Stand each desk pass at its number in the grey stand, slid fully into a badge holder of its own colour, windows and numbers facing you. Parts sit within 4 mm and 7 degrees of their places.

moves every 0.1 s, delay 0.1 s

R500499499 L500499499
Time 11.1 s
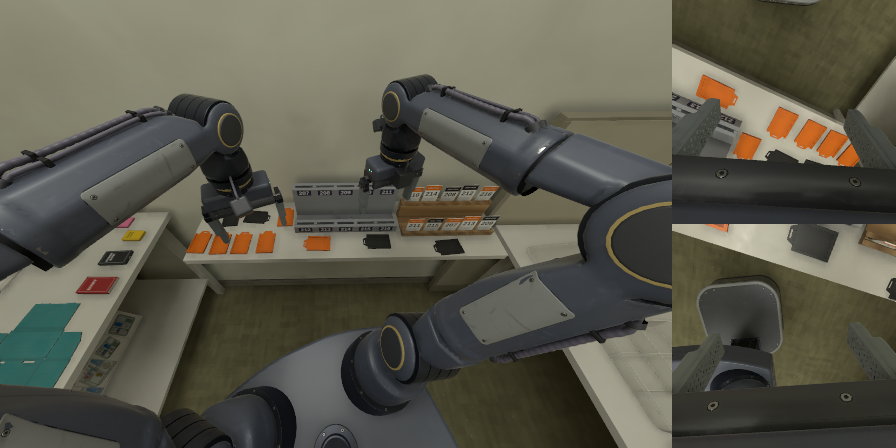C550 R528598346500600500592500540110e565535277 L456597324500600500408500460110e428533250

B501500495
B503501483
B506501466
B509501451
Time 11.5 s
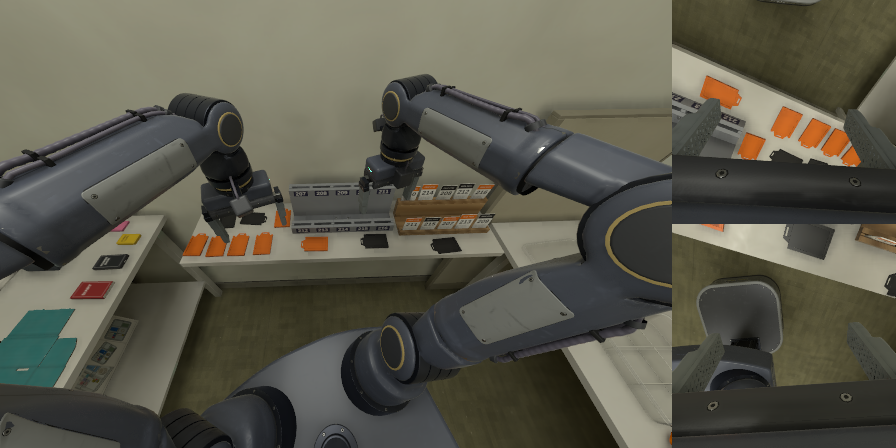C550 R528598346500600500592500540110e565535277 L456597324500600500408500460110e429533251

R500500499 L500500499 B511501439
B512502431
B512502429
B512502432
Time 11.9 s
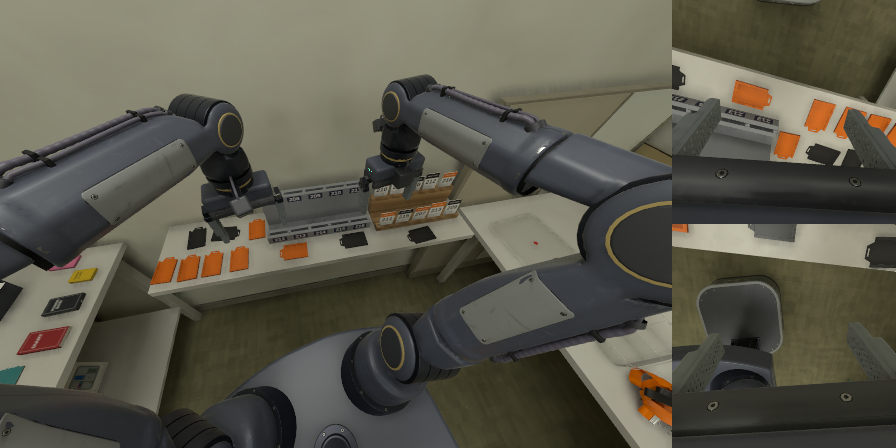C550 R528598346500600500592500540110e564535278 L456597324500600500408500460110e429533248

B511501437
B509501450
B506501466
B503501483
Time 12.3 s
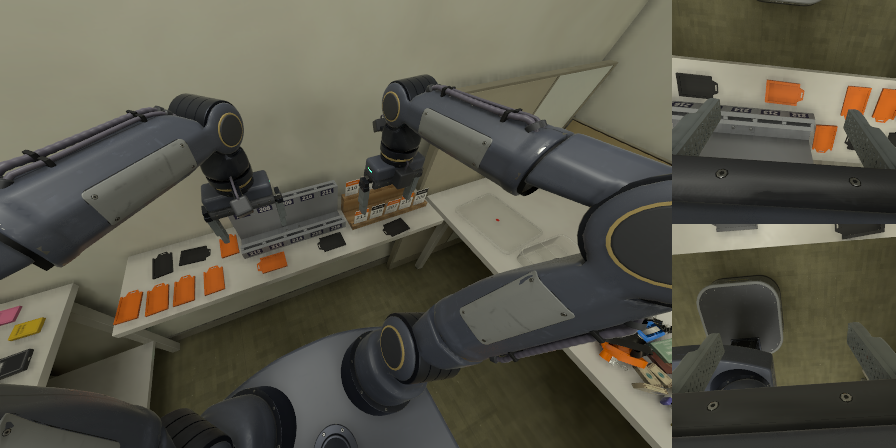C550 R528598346500600500592500540110e565535276 L456597323500600500408500460110e428533250

hold
hold
hold
hold
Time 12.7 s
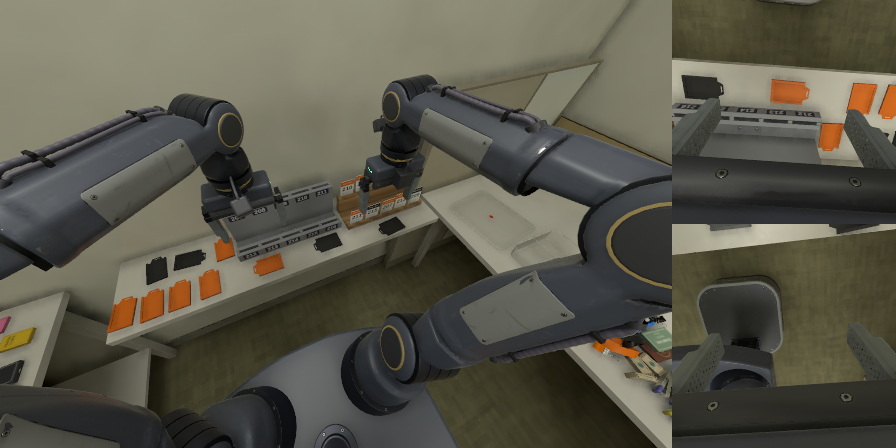C550 R528598346500600500592500540110e565535277 L456597323500600500408500460110e428533250

hold
L503500499500500498500
L508501500501500495500
L514502502502500492500
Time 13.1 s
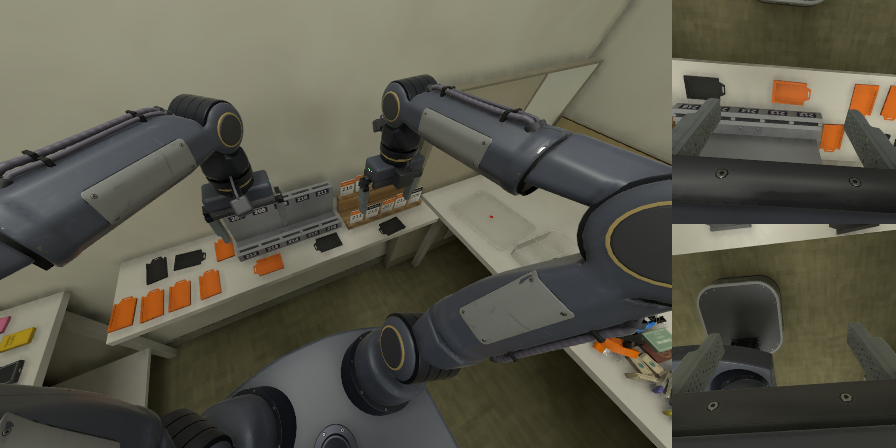C550 R528598346500600500592500540110e565535277 L457597324502600500408502460110e428533250

L520503503503500488500
L526502505503500484500
L531500507504499480500e490503501
L536497509505498477500e487503501
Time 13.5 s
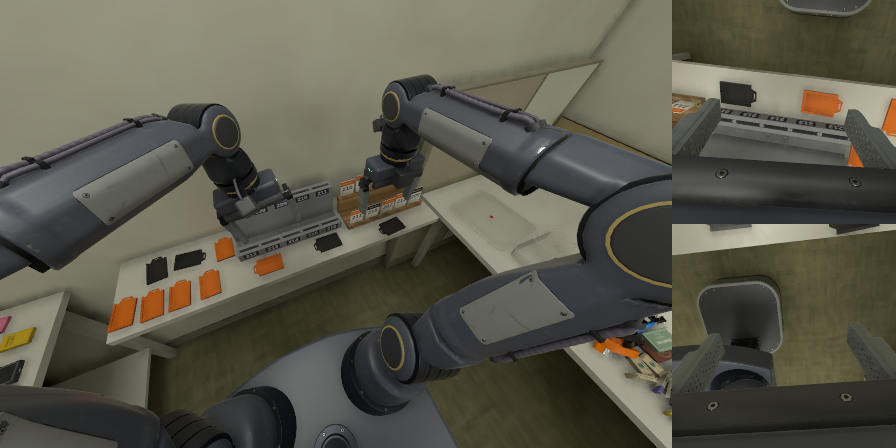C550 R528598346500600500592500540110e565535277 L466598326521598504410520460110e427534250

L537491511506495474500e487503499
L539485514507492471500e487503498
L537478518508489469500e486504497
L531471522508486469500e486503497
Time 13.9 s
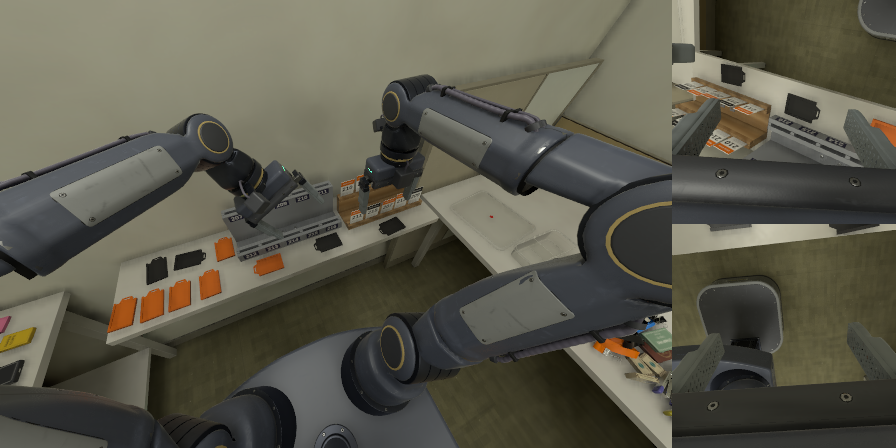C550 R528598346500600500592500540110e565535277 L481594332554583515428555457110e422535250

L523465527507482467500e485504496
L513462531506478467500e484504495
L500462534504474468500e484505494
L486465535502471470500e485504492
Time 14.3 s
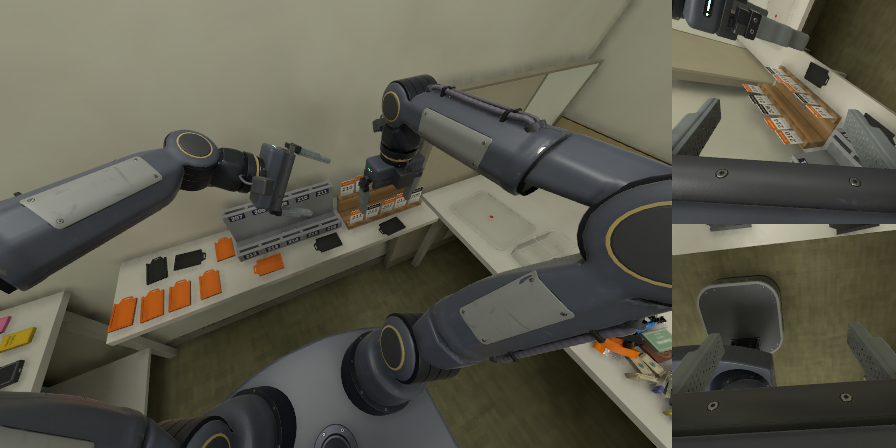C550 R528598346500600500592500540110e565535277 L489580344577550540473582450110e416537249

L472472536499468472500e485505491
L460482534495466475500e486505491
L450493529492464477500e486504490
L443506522488463480500e487504489
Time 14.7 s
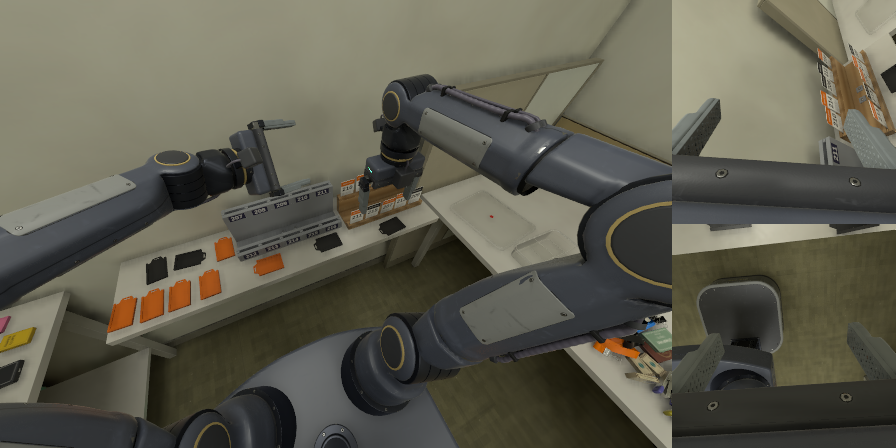C550 R528598346500600500592500540110e565535277 L477570359564524573530580448110e410538246

L440520512484464483500e488504489
L440532502481466485500e490504489
L444541491478469488500e491503490
L445552482475469488500e492504491
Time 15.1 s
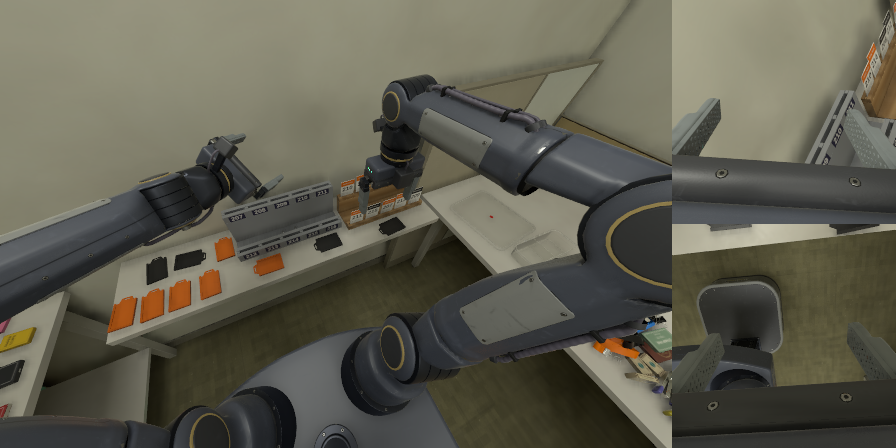C550 R528598346500600500592500540110e565535277 L449583362524536590574553459110e405540240

L443564474471468486500e492504495
L440576466467465483500e491506501
L440582457465463481500
L449579449466463482500
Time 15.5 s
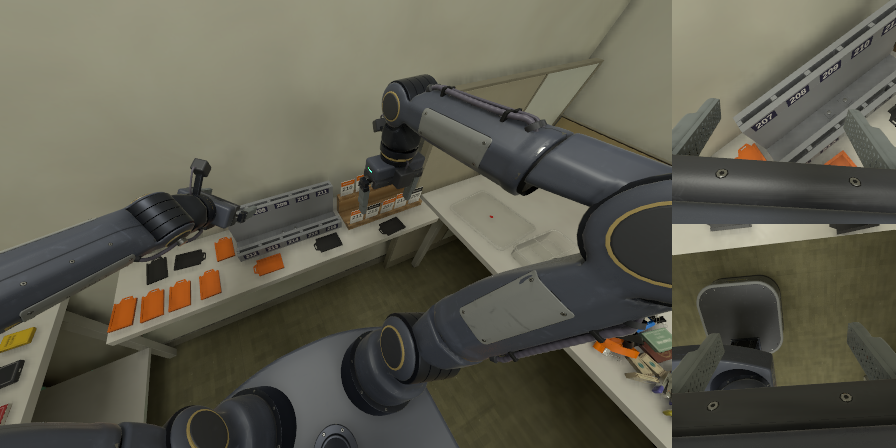C550 R528598346500600500592500540110e565535277 L428608351499566575595523481110e402542239

L461567445469466485500
L473554446472470487500
L482542450476475490500
L489531457480480492500
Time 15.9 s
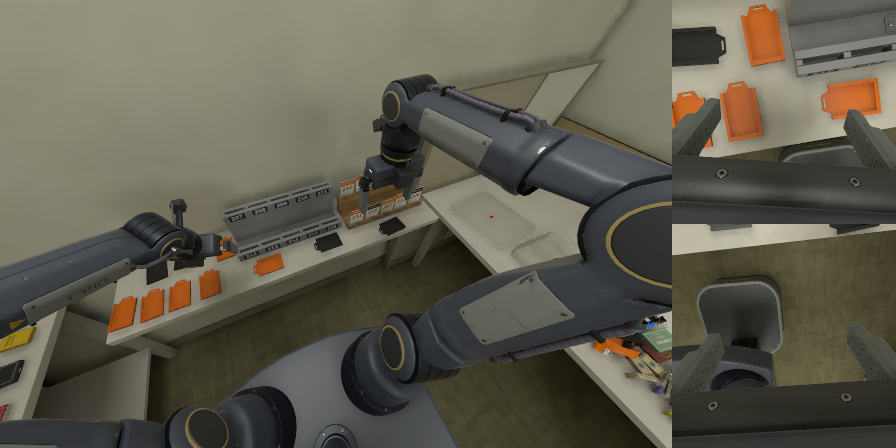C550 R528598346500600500592500540110e565535277 L413637326490594533597501526110e398545241

L494521467485485494500
L496514476489490496500
L498507487494495498500
L500502495
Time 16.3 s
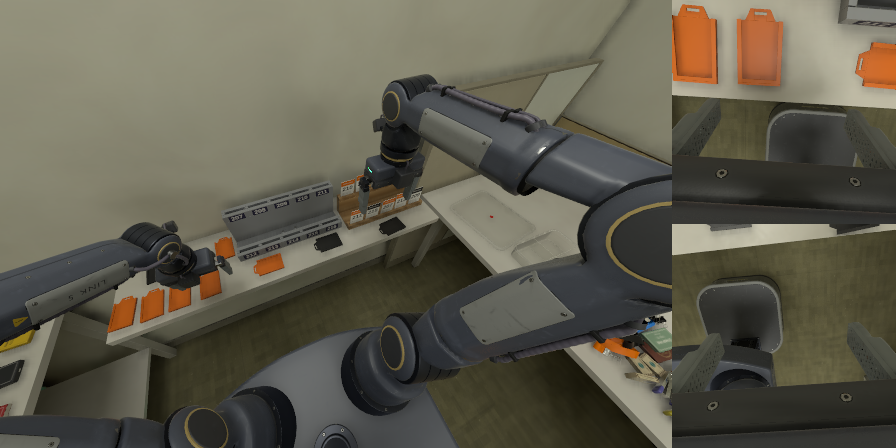C550 R528598346500600500592500540110e565535277 L411644316493598517592500540110e397546242

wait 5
L501499499
hold
hold
R504505508501500501460 L488500497499500500460
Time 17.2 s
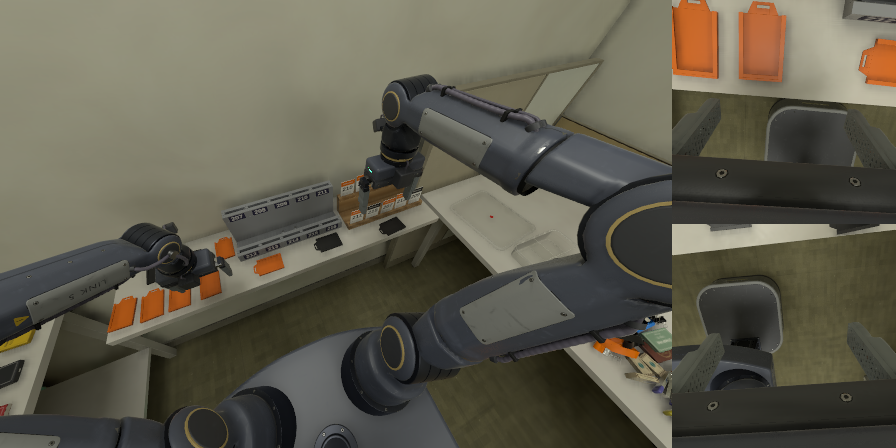C550 R528598346500600500592500540110e565535277 L411644316493599516591500541110e396546242

R508512519503500501460 L474502494497500499460
R512519530504500502460 L461504492494500497460
R515523538506500502500 L453506490491501496500
R516526541507500503460 L448506489491501497500
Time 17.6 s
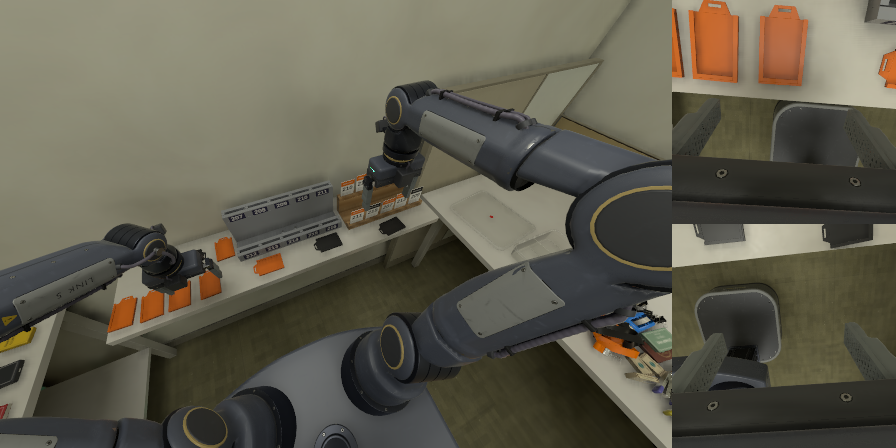C550 R531604355498600503592501540091e564535283 L399645314496599510591500541102e392549240

R517526542508500503470 L447506489491501497471
R517526541508500503500 L448506489491501497500
R517526541508499503500 L449507489490501496500
R516527541507499503500 L448507489490501497500
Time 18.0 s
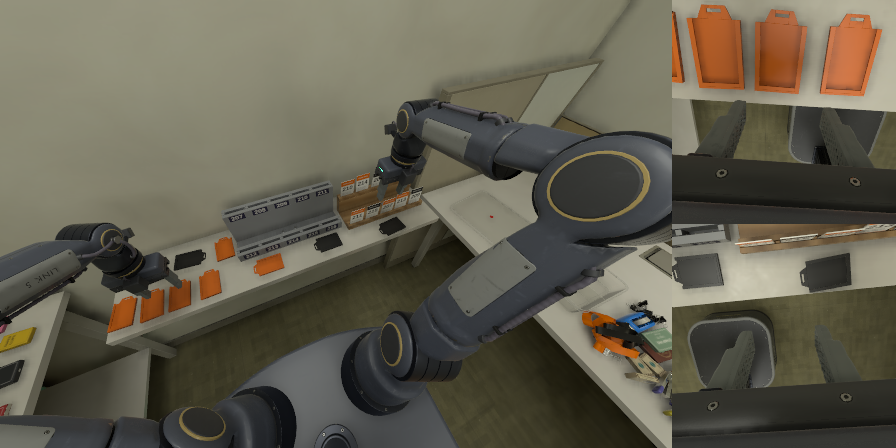C550 R537614371494599512592501540053e563536291 L380647310501600498592500539065e387554241

R516527542507500503500 L448508489491501497500
R516529541508500503500 L449510490491501497500
R516530538508500503500 L450512490491501497500
R514534534508500503500 L454517490491501497500
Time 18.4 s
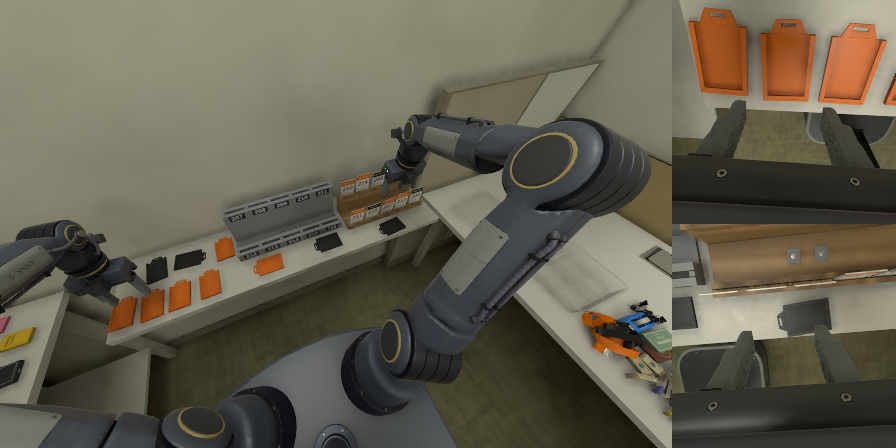C550 R544627390489597523591501541053e564542307 L356652305507598483593500538065e377567247

R511536528507500502500 L462522492492501497500
R507534517505500502500 L476526495493500498500
R503527507504500501500 L490526498
R501514500 L499516499498500500500
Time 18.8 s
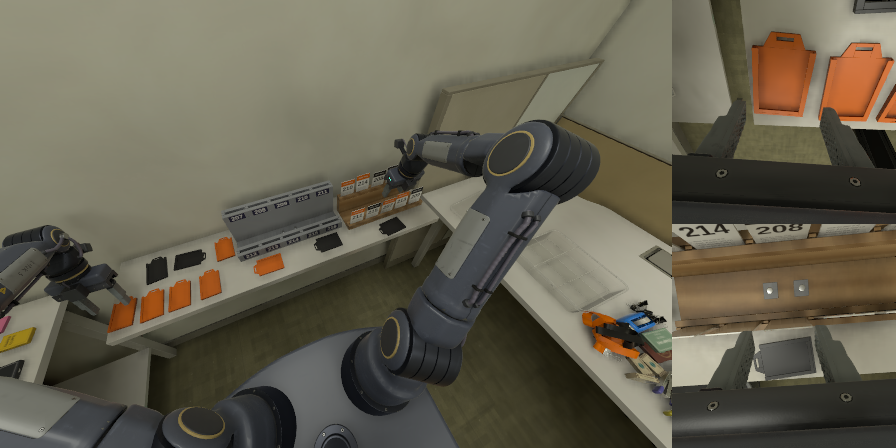C550 R548640399486595529591500541053e566547314 L343660302512596473593499537065e372577253

hold
hold
hold
hold
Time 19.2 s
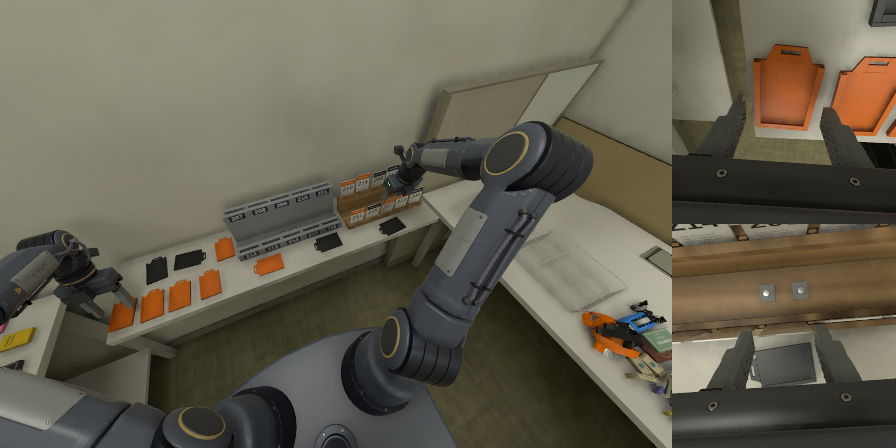C550 R548644400486594531591500541053e566547315 L342664302512595471593500537065e371580255

hold
R501499499
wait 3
L501506499
L501512499501501501500
L501513499
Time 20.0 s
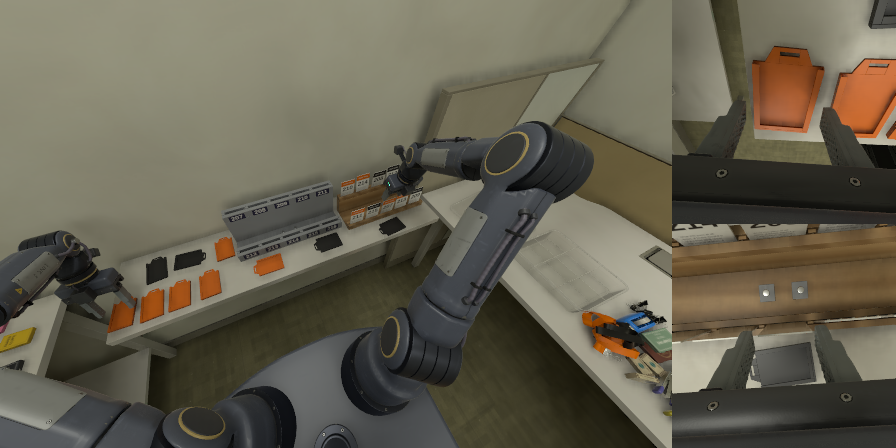C550 R548644400486594531591500541053e566547315 L342667302511595471593500537065e371581255

L500508499
L500505500500500500500
L500504499
L501502499
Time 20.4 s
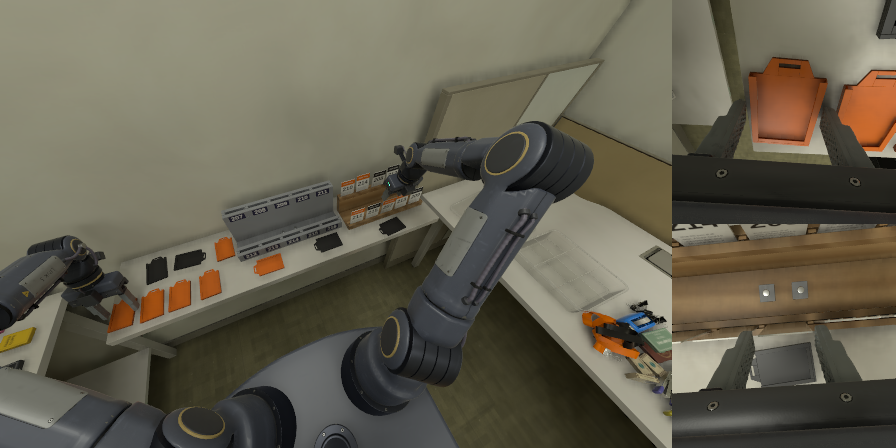C550 R548644400486594531591500541053e566547315 L342670302511595472593500536065e370582255

L501500499
hold
hold
R501499499500500500504 L500499499500500500490
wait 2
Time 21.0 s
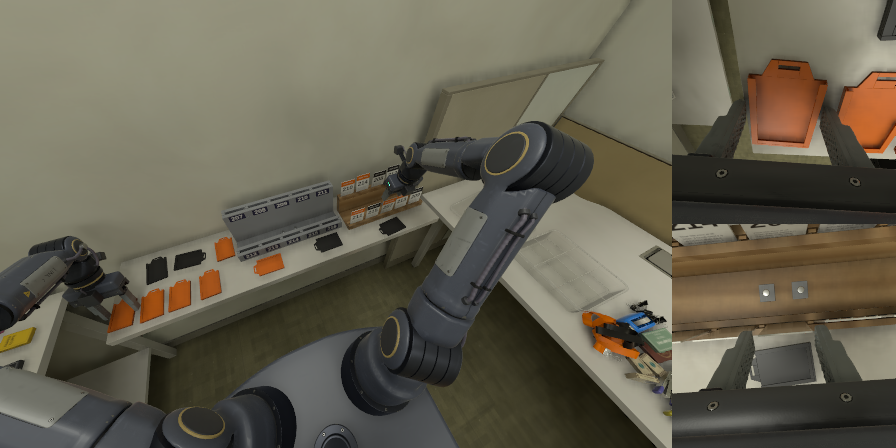C550 R548644400486594531591500541053e566547315 L342670302511595472593500536065e370582255

hold
hold
L501499500500500500494
L501493500501500500500
L502481500503500501500
